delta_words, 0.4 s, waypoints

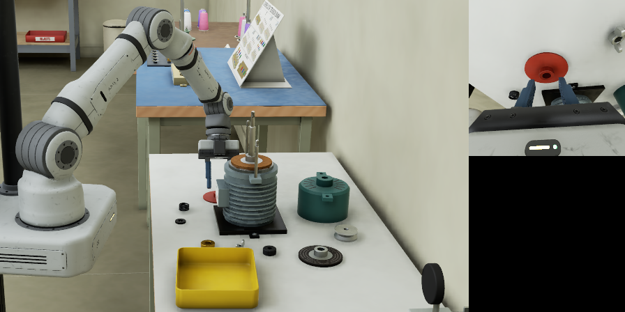R -21 771 2017, 4 88 -47, 100 0 9, 43. Base. Camera 1531, 1 32 95, 100 -3 0

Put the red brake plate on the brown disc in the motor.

R down 19 away 1 cw 1 close 25 B500500500
